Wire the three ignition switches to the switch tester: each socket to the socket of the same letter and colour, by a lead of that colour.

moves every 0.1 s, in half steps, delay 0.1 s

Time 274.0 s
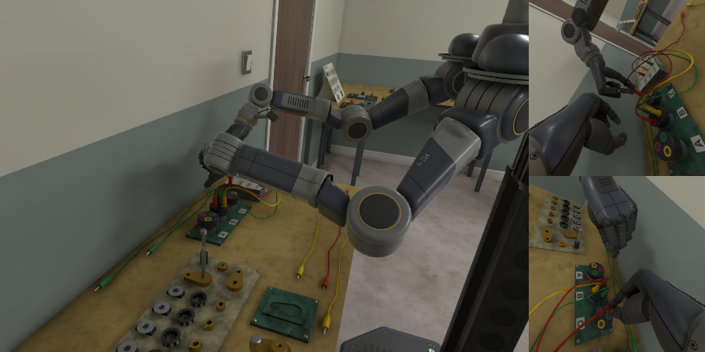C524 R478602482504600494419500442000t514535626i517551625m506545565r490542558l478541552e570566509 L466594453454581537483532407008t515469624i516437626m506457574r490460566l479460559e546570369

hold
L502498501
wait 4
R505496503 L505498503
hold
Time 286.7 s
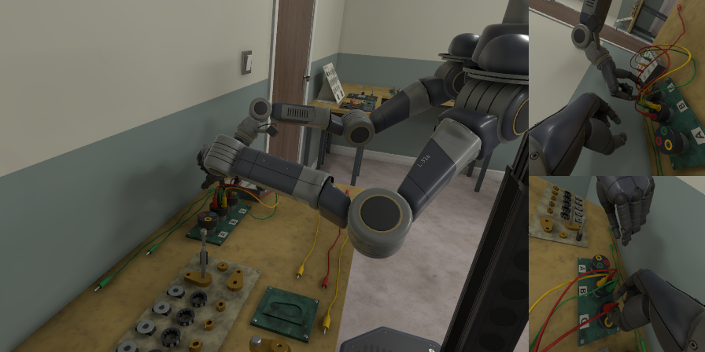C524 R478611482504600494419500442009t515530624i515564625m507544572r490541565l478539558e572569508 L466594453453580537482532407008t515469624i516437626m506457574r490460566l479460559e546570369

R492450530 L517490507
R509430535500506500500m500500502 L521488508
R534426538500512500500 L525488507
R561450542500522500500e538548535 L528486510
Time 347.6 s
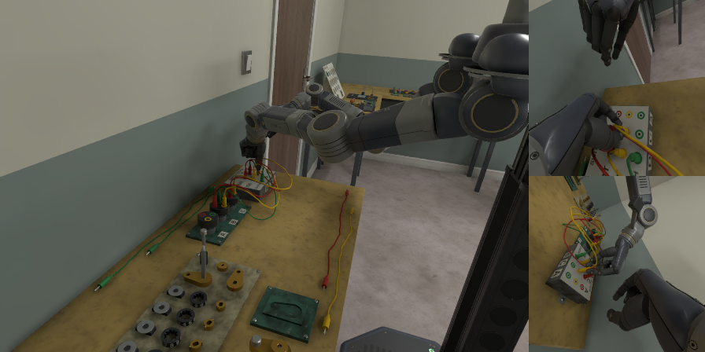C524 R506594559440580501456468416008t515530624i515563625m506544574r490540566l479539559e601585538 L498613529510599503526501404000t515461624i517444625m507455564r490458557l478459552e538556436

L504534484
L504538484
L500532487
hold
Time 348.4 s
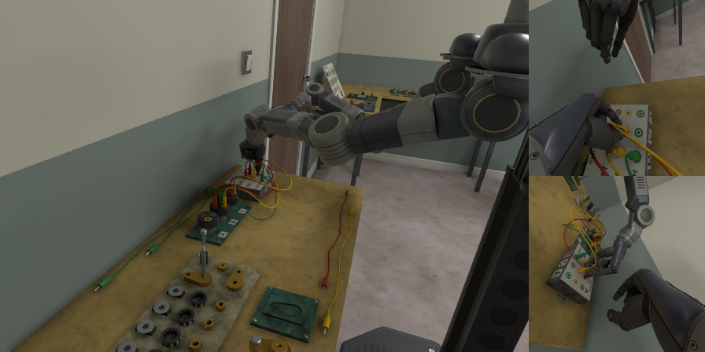C524 R507594559440580501456468416008t515530624i515563625m506544574r490540566l479539559e601585538 L498614528510599505526502404000t515460624i516441625m507455564r490458557l478459552e538557435

L505530488
hold
hold
L502528487
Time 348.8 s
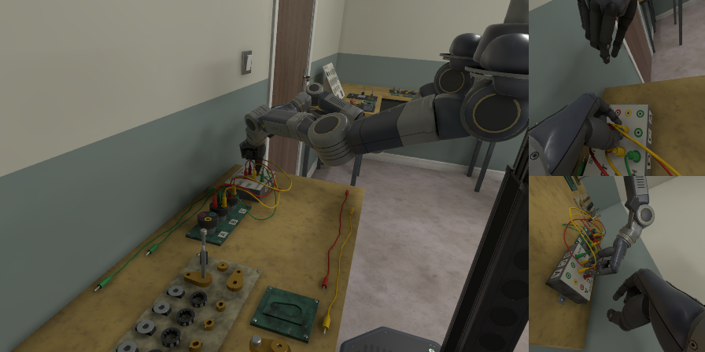C524 R507594559440580501456468416008t515530624i515563625m506544574r490540566l479539559e601585538 L498614528510599505526502404000t515460624i516441625m507455564r490458557l478459552e538557435

L503520491
L503510495
L503502497
L504494499
L504494499
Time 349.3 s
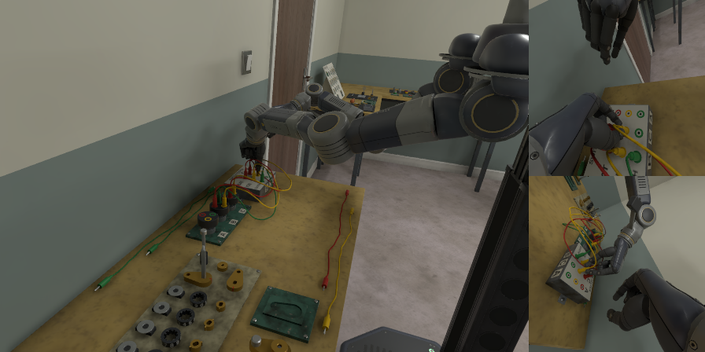C524 R506594559440580501456468416008t515530624i515563625m506544574r490540566l479539559e601585538 L498614528510599503527500404000t515461624i517443625m507455564r490458557l478459552e538556436

hold
hold
hold
hold
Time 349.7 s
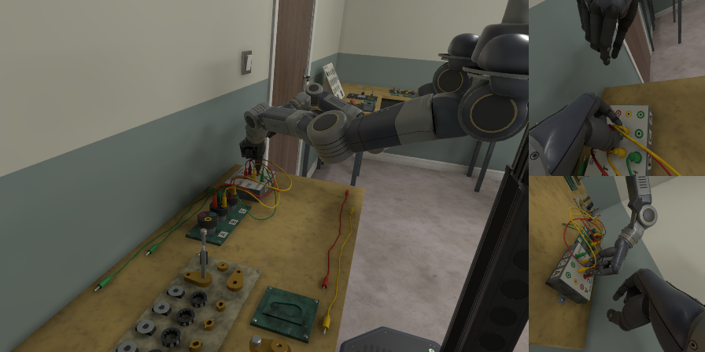C524 R506594559440580501456468416008t515530624i515563625m506544574r490540566l479539559e601585538 L498614529510599503526500404000t515461624i517443625m507455564r490458557l478459552e538556436

L503496497
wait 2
L503494497
hold
L503496497
hold
Ri500501500 Lt501495498i500505498m500500501r499500501
Lt501501499i500501499m500502503r499500503l500500502
Lt501506500i499495500m499501504r500501504l501501505
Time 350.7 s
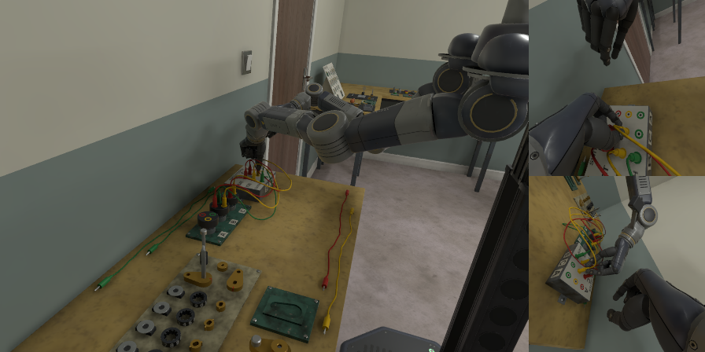C524 R506594559440580501456468416009t515530624i515563625m506544574r490540566l479539559e601585538 L498613529510599503526500404000t514461624i516443625m507455565r490458558l478459552e538556436

Lt500508501i499494501m499501507r500502507l501502504
Lt500507501i499494501m500500506l500500502
Lt500504500m500500505r500501503l500500502
Lt500501500i500499500r500500502l500500502
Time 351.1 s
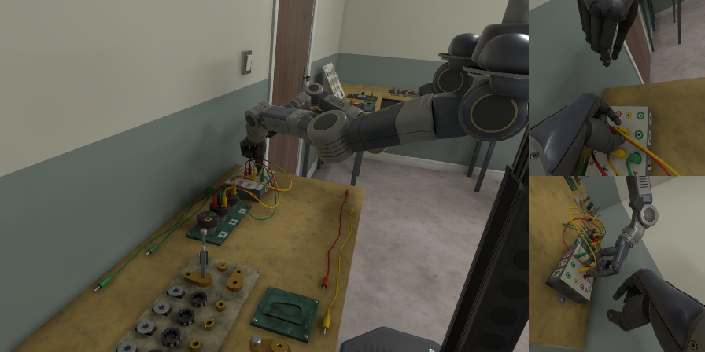C524 R506594559440580501456468416009t515530624i516563625m506544574r490540566l479539559e601585538 L498613529510599503526500404006t515468624i515438626m506457572r490460564l479461557e538556436

Lr500500501l500501502
R512500486499506498500 L496488495
R531502465496516493500 L483470491
R546504451491524490500 L476448482502500501500
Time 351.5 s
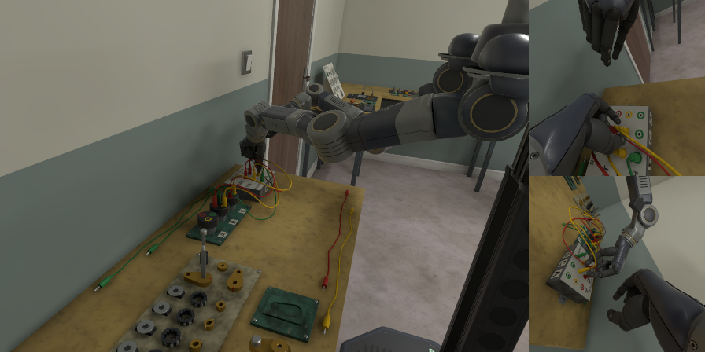C524 R508595557441581503452468418009t515530624i516563625m506544574r490540566l479539559e604589534 L497612529510599502526500404008t515470624i515437626m506457574r490460566l478461559e538554436

R551506443490528488500 L482428476503502503500
R553506440490532488500 L489426464503504510500e472484450
R550504443488532487500 L496434445507506515500e467498420
R547504448488532487500 L503448426507508517500
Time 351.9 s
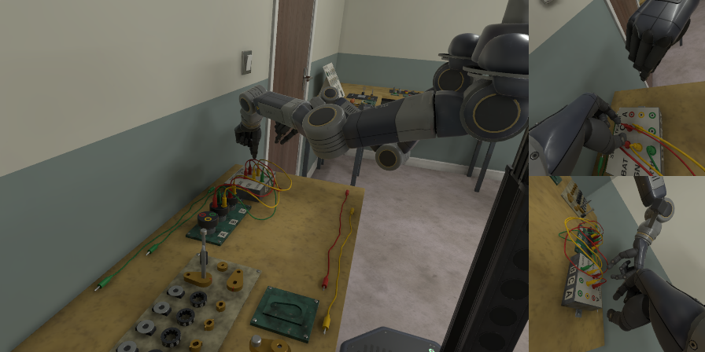C524 R518596547449585508435467431009t515530624i516563625m506544574r490540566l479539559e613597524 L493599524507600504525503403008t515470624i515437626m506457574r490460566l478461559e534551429

R546506451490532486500 L504460415508510519500
R544506451490532486500 L503470413508510520500
R544504453488532487500 L502476411508510520500
R544504453488532487500 L502478411511512522500e515528404
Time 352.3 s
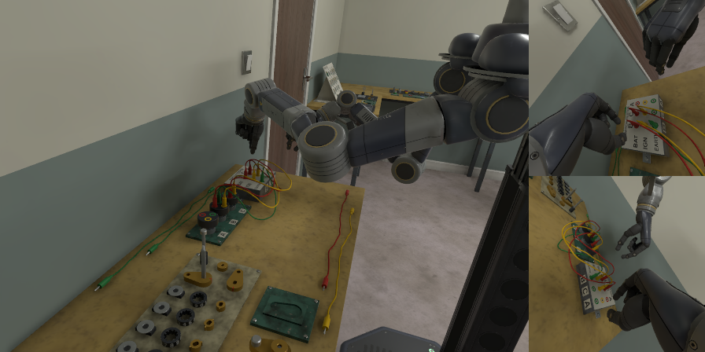C524 R530598535461592512416470456009t515530624i516564625m506544574r490540566l479539559e625602511 L492589504490599511516513402008t515470624i515437626m506457574r490460566l478461559e531558401

R543506456490532486500 L502478411511512522500
R543506456490532486500 L502480410509512522500
R543506456487532485500 L500480410509512522500
R543506456487532485500 L500480412509512522500
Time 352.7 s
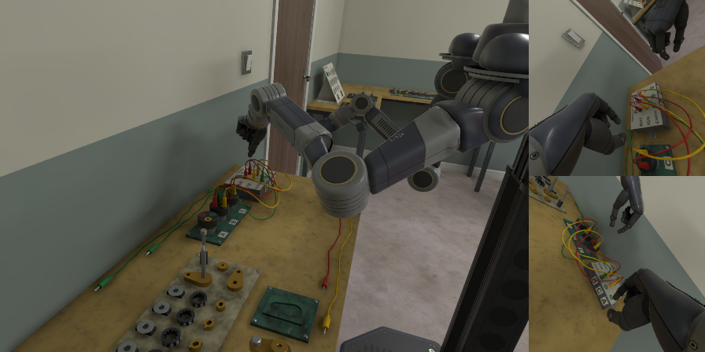C524 R540599525474596512405476481009t515530624i516564625m506544574r490540566l479539559e634603503 L491584485474594521504523403008t515470624i515437626m506457574r490460566l478461559e538566381

R544506453490532486500 L502480411509510522500e547526429
R546506453490532486500 L500480412508510520500
R548506452488532487500 L501482414508510519500
R550508451488532487500 L501482420507510517500
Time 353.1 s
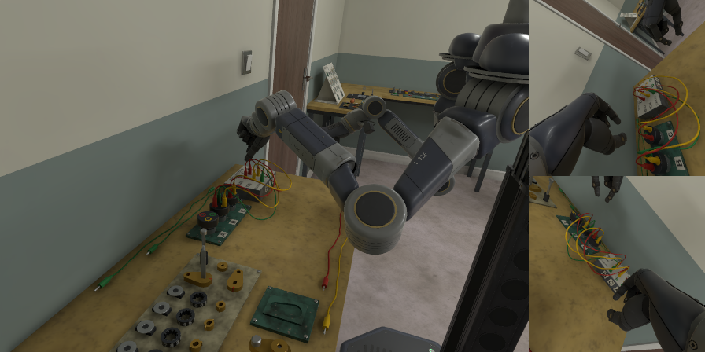C524 R549601516485598509401485503009t515530624i516564625m506544574r490540566l479539559e640603500 L491580468462588529494529404008t515470624i515437626m506457574r490460566l478461559e547570370

R552508451490532486500 L500484431507508515500
R547508454490528488500 L500488444503506511500e532510474
R539506463493520492500 L501490456502504508500e523504478
R528504475496512493500 L501492470501502504500
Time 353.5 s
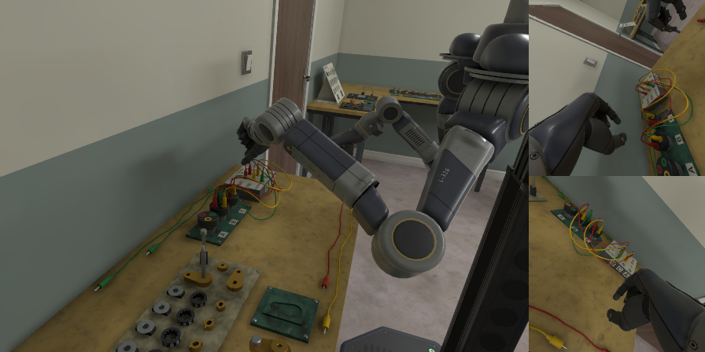C524 R561603504496600502404496529009t515530624i516564625m506544574r490540566l479539559e648603498 L490576451454581536484532407008t515470624i515437626m506457574r490460566l478461559e558575361

R514502490497506497500
hold
hold
hold
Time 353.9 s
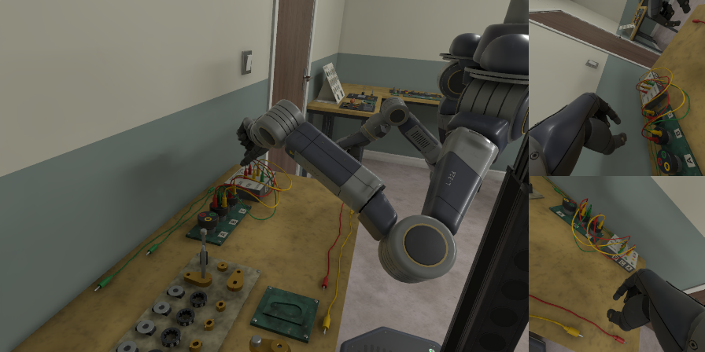C524 R563603501498600501406498533009t515530624i516564625m506544574r490540566l479539559e648602499 L490575448453580537483533407008t515470624i515437626m506457574r490460566l478461559e558575360

hold
hold
R503500503 L502500501
L501502504
hold
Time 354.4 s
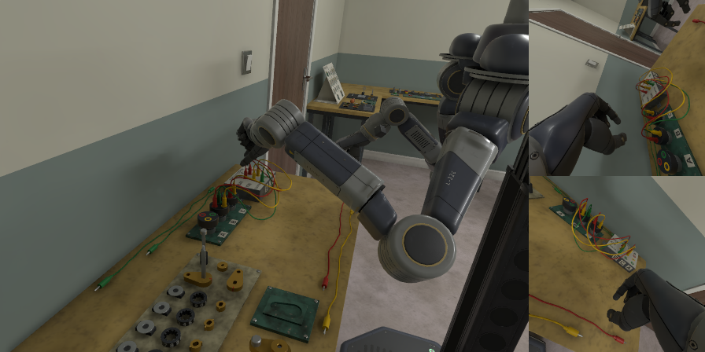C524 R563603502498600501405498533009t515530624i516564625m506544574r490540566l479539559e648602498 L490576449453580537483533407008t515470624i515437626m506457574r490460566l478461559e558575361

hold
hold
R502500501 B499496500
B497484500
R503500503 B495469500
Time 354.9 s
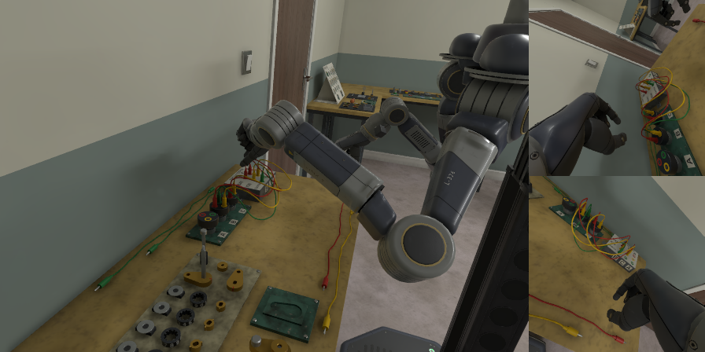C524 R564603502499600501405498533009t515530624i516564625m506544574r490540566l479539559e650602501 L490576449453580537483533407008t515470624i515437626m506457574r490460566l478461559e560576363

L510494512499500502500 B493456500
B492450500
B492451500
B493458500
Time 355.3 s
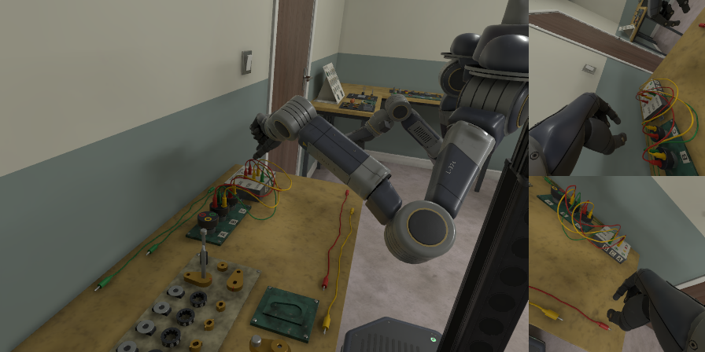C524 R572603518498600500406498533009t515530624i516564625m506544574r490540566l479539559e658602514 L499576465453580537483533407008t515470624i515437626m506457574r490460566l478461559e567576377

B496472500
B498488500
L494502487
hold
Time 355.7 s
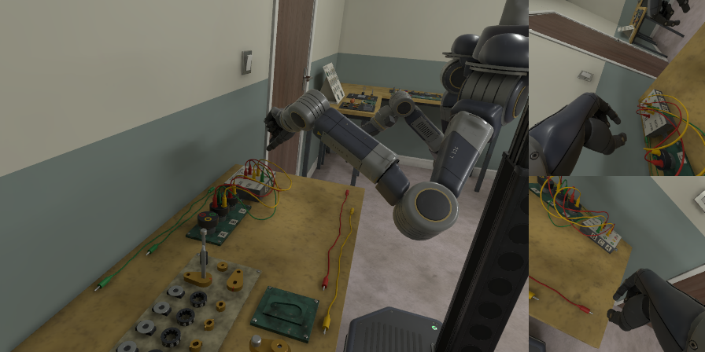C524 R579604530498600500405498533009t515530624i516564625m506544574r490540566l479539559e663603526 L506576478453580536483532407008t515470624i515437626m506457574r490460566l478461559e574576388

hold
hold
hold
hold
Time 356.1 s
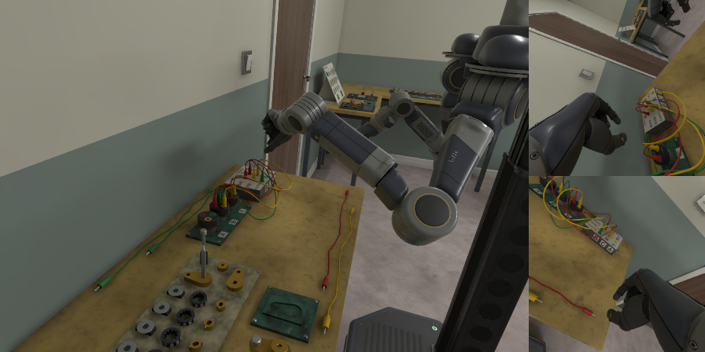C524 R578603529498600501405498533009t515530624i516564625m506544574r490540566l479539559e663602526 L505576476453580537483533407008t515470624i515437626m506457574r490460566l478461559e573576388

hold
hold
hold
R501526498
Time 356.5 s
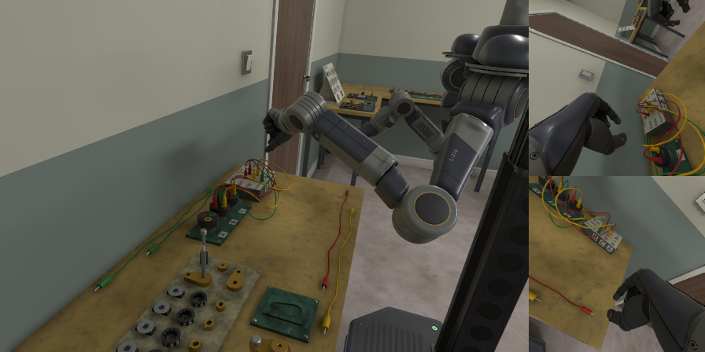C524 R578603529498600501405498533009t515530624i516564625m506544574r490540566l479539559e663602526 L505576476453580537483533407008t515470624i515437626m506457574r490460566l478461559e574576388

R500554494500498500500
R501574489500496500500
R500582487
R501578489501498502500
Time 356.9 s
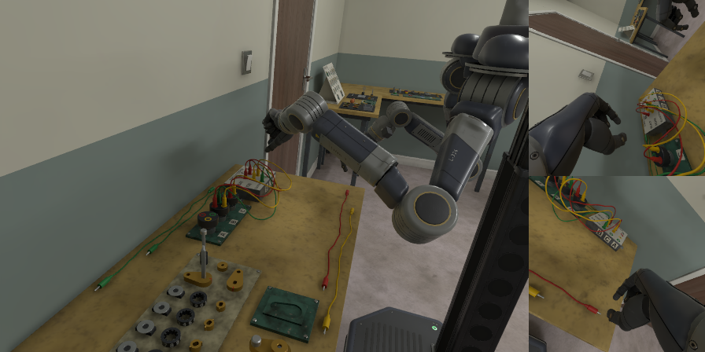C524 R578616527499600501405499531009t515530624i516564625m506544574r490540566l479539559e675599522 L505576476453580537483533407008t515470624i515437626m506457574r490460566l478461559e574576388

R500566494
R501548498
R502532501
R502516501
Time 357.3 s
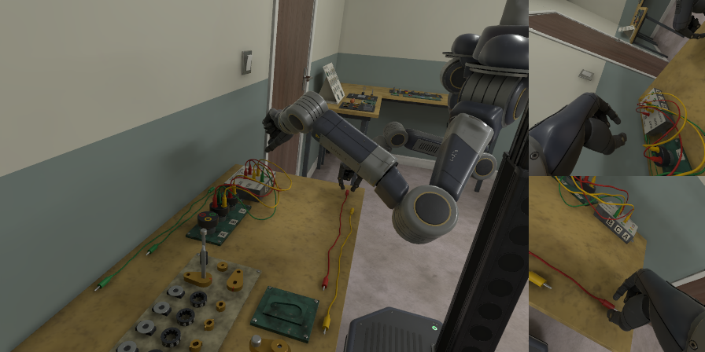C524 R578629526498600501405498530009t515530624i516564625m506544574r490540566l479539559e679597520 L505576476453580537483533407008t515470624i515437626m506457574r490460566l478461559e573576388

hold
hold
hold
Rt501505500i500496500
hold
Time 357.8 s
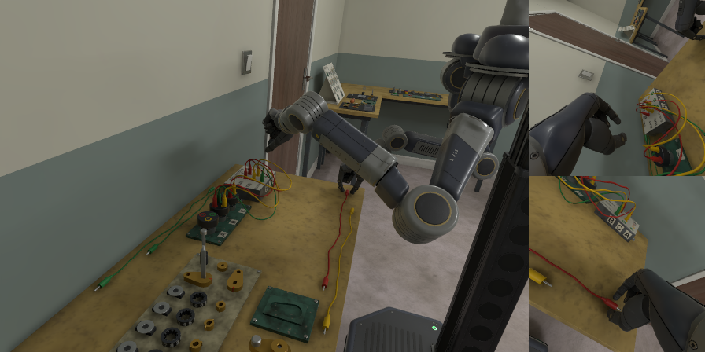C524 R578630526498600501405498530008t514530625i516563625m506544574r490540566l479539559e680597520 L505576476453580537483533407008t515470624i515437626m506457574r490460566l478461559e573576388

Rt500506500i500495500
Rt500506500i500495500
Rt500506499i500495500
Rt500503500i500499500
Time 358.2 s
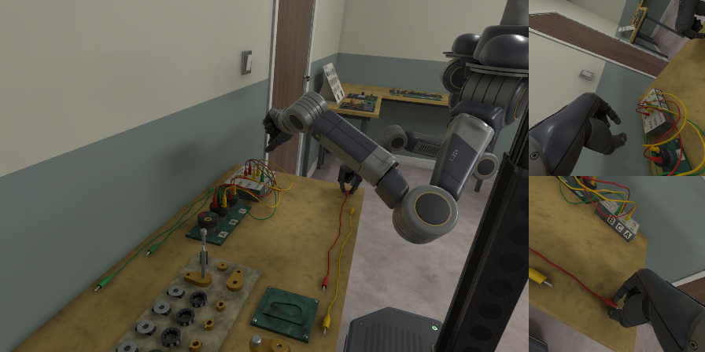C524 R578630526498600501405498530001t515534625i516558626m506544574r490540566l479539559e680597520 L505576476453580537483533407008t515470624i515437626m506457574r490460566l478461559e573576388

Rt501506498i501495498r500500499
Rt501510497i501491497m500500497r500500497l500500498
Rt502513496i502489496
Rm500500497r500500497l501500497
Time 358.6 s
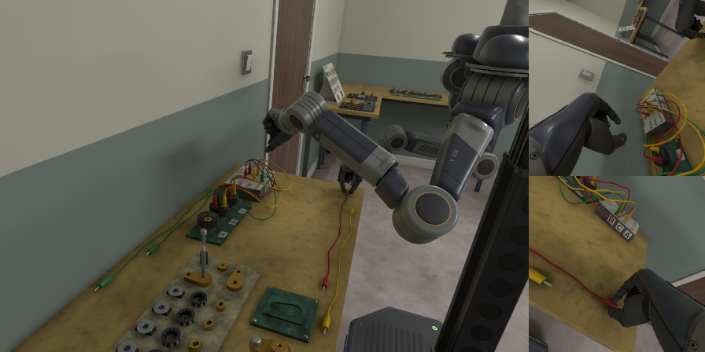C524 R578630526498600501405498530000t515535625i516557625m506544572r490540564l479539558e680597520 L505576476453580537483533407008t515470624i515437626m506457574r490460566l478461559e573576388

Rt502513496i502489496m500500497r500500497
Rm500500497l501501498
R502490499m500500497r500500497l500500498 L502498506
R502468499 L502496512
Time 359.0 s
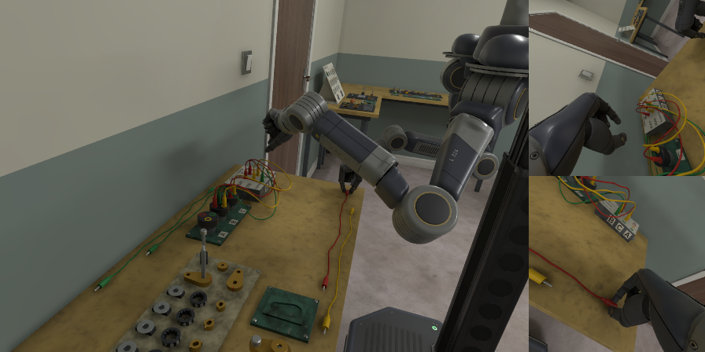C524 R578630526498600501405498530000t515536625i516556625m506544568r490540561l479540555e680597520 L505576476453580537483533407008t515470624i515437626m506457574r490460566l478461559e573576388

R498440501498498501500m500500497r500501497l500500498 L503494518
R492420500494496502500 L504492522
R482418501487490506500m500500497r500501498l500501498 L504490526
R471426500480484508500 L501490531
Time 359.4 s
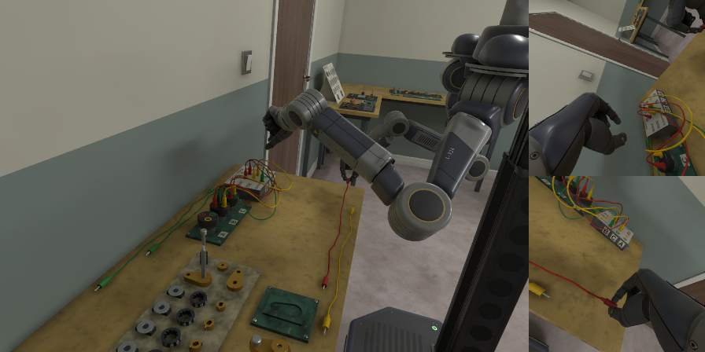C524 R576616526497600498404498528000t515536625i516556625m506544566r490541558l479540553e675599522 L505575480453580537483533407008t515470624i515437626m506457574r490460566l478461559e572575389

R461438501474480510500m500501497r500501498l500501498 L501488537
R454450499472478511500 L502488541
R452460500472478511500 L503486543
R451466498472478511500r500502499l500501500 L503486543e472482517
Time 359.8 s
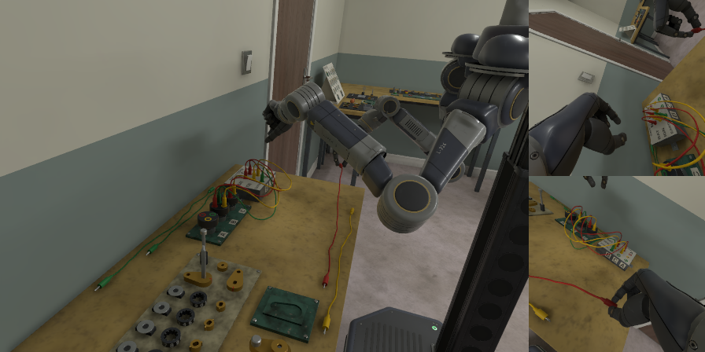C524 R565603525491596475401494512000t515536625i516556625m506545563r490542556l478541551e655604527 L505572490453580537483532407008t515470624i515437626m506457574r490460566l478461559e565572394

R449472499472478513500 L503486545
R448478499472478513500 L503488545
R447480497470478511500 L506490546
R447482497470480511500 L506490546
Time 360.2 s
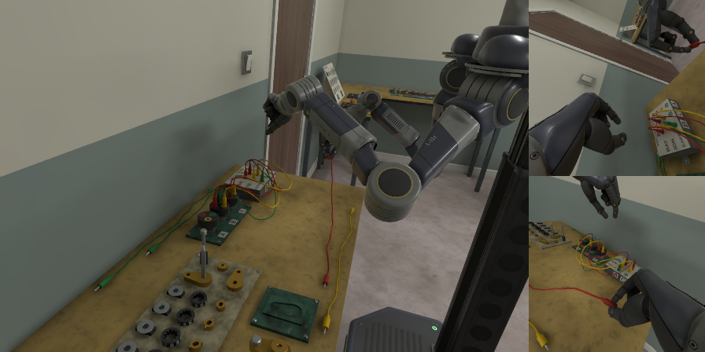C524 R553597524490588453401486497000t515536625i516556625m506545562r490543555l478542551e643603534 L505570500453580537483532407008t515470624i515437626m506457574r490460566l478461559e559569398

R448484499472480513500 L508492546
R447484497472478513500 L509496543
R447484497472480513500 L510502541e482488524
R445484498472480511500 L512506538
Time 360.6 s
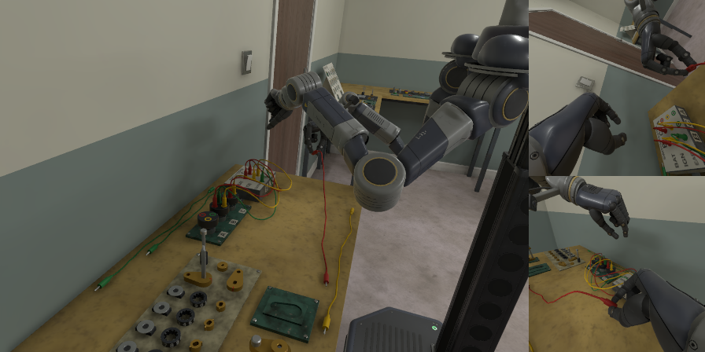C524 R542594523491577436404477486000t515536625i516556625m506545562r490543555l478542551e635602539 L506569509453580537483533407008t515470624i515437626m506457574r490460566l478461559e556567403

R443482497470480511500 L515512529
R440482495472480513500 L517516520
R438484494472478513500 L516518512
R436482495472478511500 L516520505498502501500
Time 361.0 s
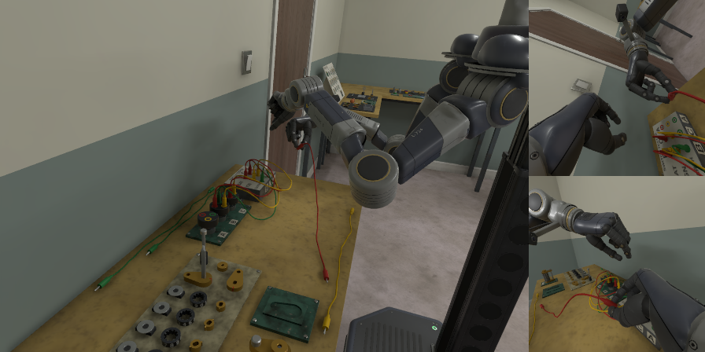C524 R526589521498558419410463476000t515536625i516556625m506545562r490543555l478542551e618595546 L509573515453580537483532407008t515470624i515437626m506457574r490460566l478461559e555568407

R439482493476482509500 L515518502
R448486495481488508500 L510514499500500500500
R467490495489492503500 L508508500
R489496497496498501500
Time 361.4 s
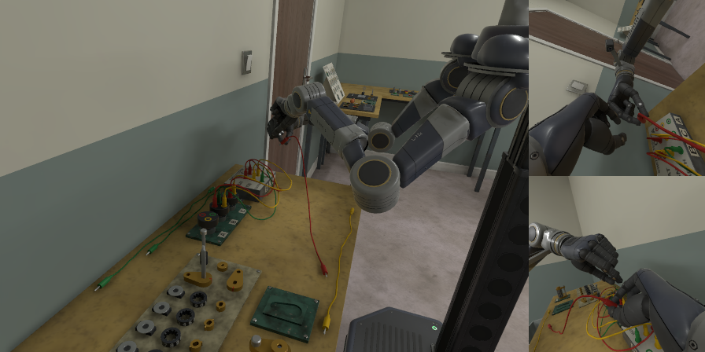C524 R516586520505546411415455472000t515536625i516556625m506545562r490543555l478542551e607587548 L511576515453580536483532407008t515470624i515437626m506457574r490460566l478461559e556570407

hold
R504500501
hold
L502500499
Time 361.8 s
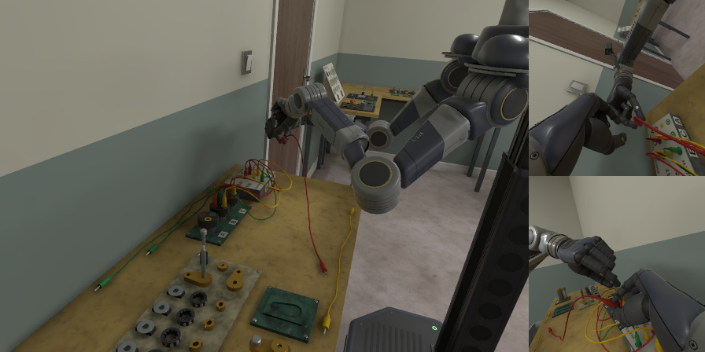C524 R515585520505546411415455472000t515536625i516556625m506545562r490543555l478542551e605585549 L511576515453580536483532407008t515470624i515437626m506457574r490460566l478461559e557570406

L512506498503500503500
L530518497506500506500
L539522499507500508500
L537518499
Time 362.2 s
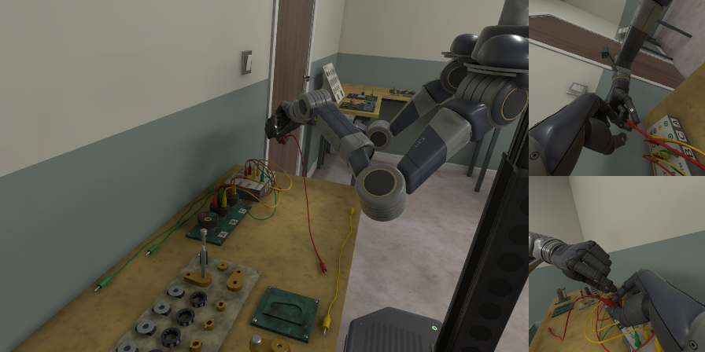C524 R515586520505546411415455472000t515536625i516556625m506545562r490543555l478542551e605585549 L515579515450578539482534408008t515470624i515437626m506457574r490460566l478461559e560574405

L525512501
hold
hold
hold
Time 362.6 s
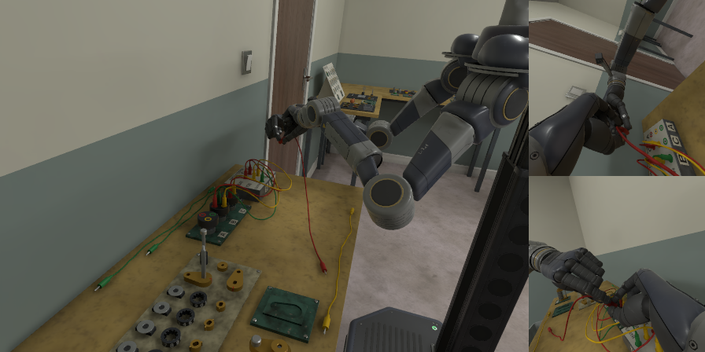C524 R515586520505546411415455472000t515536625i516556625m506545562r490543555l478542551e605585549 L519581515450577540481535408008t515470624i515437626m506457574r490460566l478461559e564578405

hold
Lt500495500i500506500
hold
Lt500495500i500506500
Lt500495500i501506500
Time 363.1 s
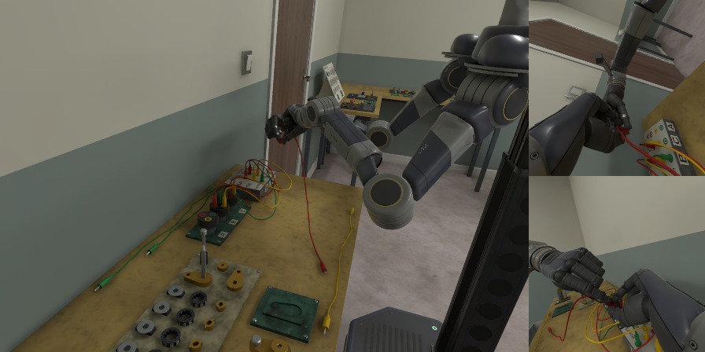C524 R515585520505546411415455472000t515536625i516556625m506545562r490543555l478542551e605585549 L519581515450577539481535408002t515466625i516441626m506457574r490460566l478461559e564578405

Lt500495500i501506500
Lt500499499i500504499
Lt501495498i501507497m500500499r500500499l501499499
L502500499t501492497i502508497m500500497r500500497l501499497
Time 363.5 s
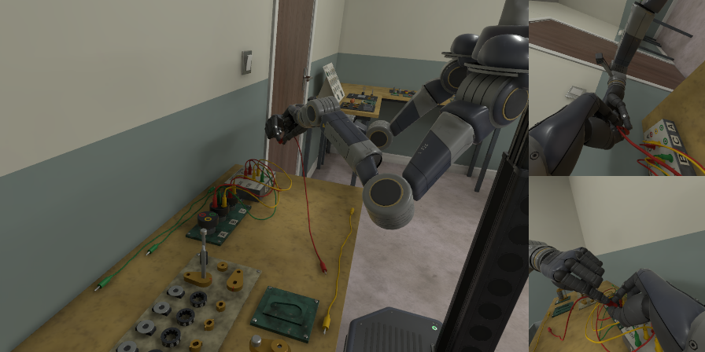C524 R515586520505546411415455472000t515536625i516556625m506545562r490543555l478542551e605585549 L519581515450577540481535408000t515465625i516446626m506457574r490460566l478461559e564578405

Lt501490497i501504498
Lt500488497i501508497m500500497r500500497l501500498
Lm500500497r500500497l500500498
Lt501488497m500500497l500500498
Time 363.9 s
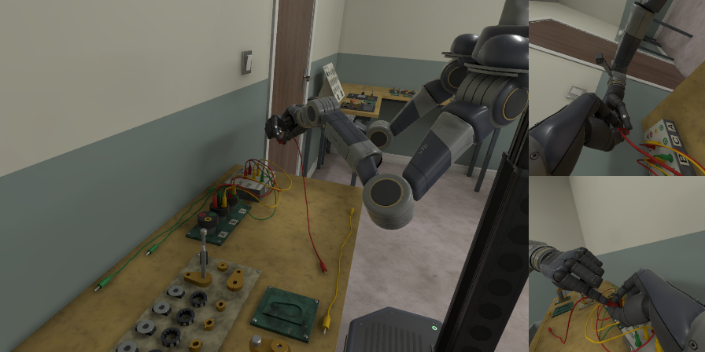C524 R515586520505546411415455472000t514536625i516556625m506545562r490543555l478542551e605585549 L519581515450577540481535408000t515465625i517448626m506457570r490460563l479460556e564578405

Rt503513496 Lt501486497i501509497m500500497r500500497l500500498
Rt502509497i501492497
Rt500503499i500498499 Lm500500497r500499498l500499498
Rt500499500i500501500
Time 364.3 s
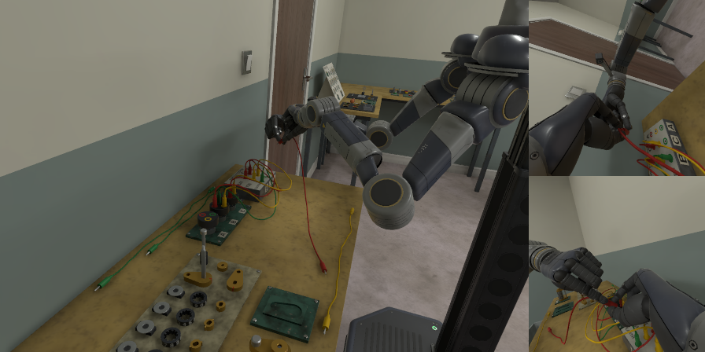C524 R515586520505546411415455472000t514536625i516557625m506545562r490543555l478542551e605585549 L519581515450577540481535408000t515465626i517448626m506457567r490460560l479460554e564578405

Rt500498500i500502500
Rt500496500i500503500 Lt501486496m500499499r500499499
Rt501495500i500504500m500500501
Rm500500502r500499502l500500503
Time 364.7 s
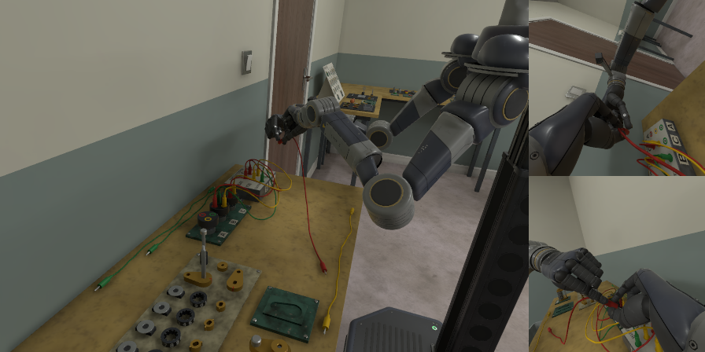C524 R515585520505546411415455472005t514533625i516560625m506545562r490543555l478542551e605585549 L519581515450577539481535408000t514465626i517448626m506456565r490459558l478459552e564578405

Rt500499500i499502500m500499504r500498506l501498505
R502496506i499501500m500498508r500498504l501498506
R500486527m500499504r500498506
R498478549502500501500m500498505r500499505 L501498502
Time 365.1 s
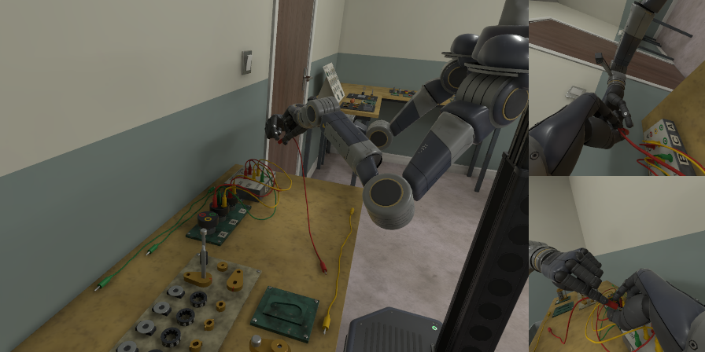C524 R515585521505546411415455472008t514530625i515563625m506544569r490541560l478540557e604584550 L519581515450577539481535408000t514465626i517448626m506456564r490459558l478459552e564578405

R499480557511500509500t501500500m500499504l500500502 L490500514498494494500
R495486554520500517500 L478502525496488487500
R496492547527500519500r500500501 L474504531495484483500
R496498541529500520500m500501501l501499501 L472504532494482481500
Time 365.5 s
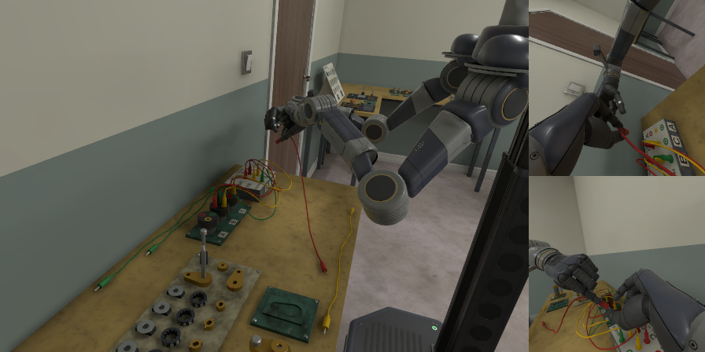C524 R513582533500555416419451467007t515530625i515563626m507542573r490540565l478540559e602579556 L515582519453581535489534407000t514465626i517448626m506456564r490459558l478459552e559576410

R494502535529500520500m500501501 L472502532496480478500e467472543
R495506531529500520500 L473500529496480478500
R494508529529500520500 L475502527494480481500
R494508529527500521500 L475504527494480481500
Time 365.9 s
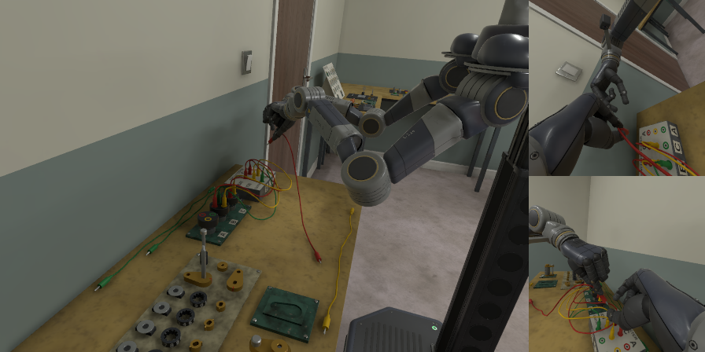C524 R511584542491572431427448456008t515530625i515563625m507543574r490540566l479539560e601576559 L509583525462589525508530405000t514465626i517448626m506456564r490459558l478459552e553570420

R496508528527500521500 L475502527496480480500
R496508526529500520500 L475502527496480478500
R496508526529500520500 L477504526494480479500
R496508526529500520500 L476508524494480481500
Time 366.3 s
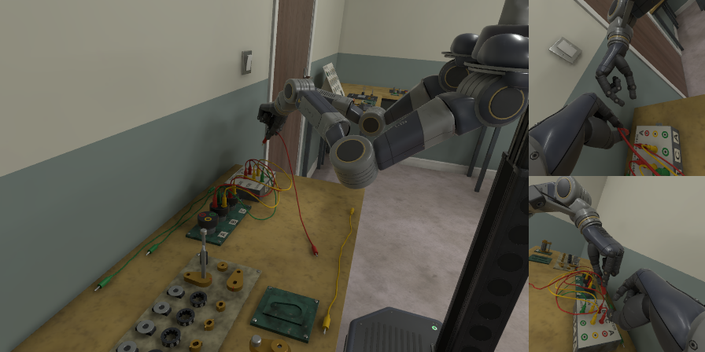C524 R509586548480581445434448446008t515530625i515563626m507543574r490540566l479539560e602576561 L504584530473595517525524406000t514465626i517448626m506456564r490459558l478459552e550566428

R497510526527500521500 L476510524496480480500
R496510526527500521500e510504512 L476514524496482480500
R496510526529500520500 L477518522494482481500
R496508526529500520500 L479524521494480481500
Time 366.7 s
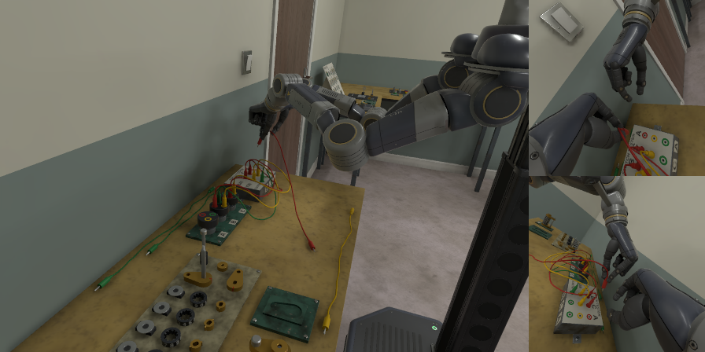C524 R507589555466587464443451435008t515530625i515563626m507543574r490540566l479539560e604577563 L499587536487599510542515410000t514465626i517448626m506456564r490459558l478459552e547560438

R494510527527500521500 L481530518496480480500
R495512531527500521500 L483538513496482480500
R495514533529500520500 L490544509496486487500
R493514531529500518500 L495546504498490492500
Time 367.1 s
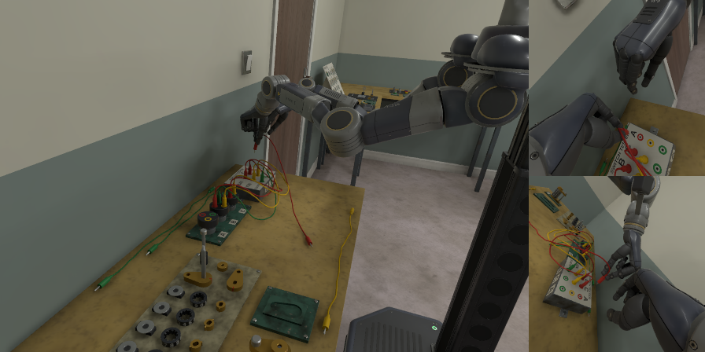C524 R505592564451586485451459423008t515530625i515563625m507543574r490540566l479539560e607580564 L494596540503600504557502418000t514465626i517448626m506456564r490459558l478459552e548556451

R493514531526500517500 L498542501
R494512529522500516500 L501532498
R498506515 L503516497
R501500502 L501502498500500500500
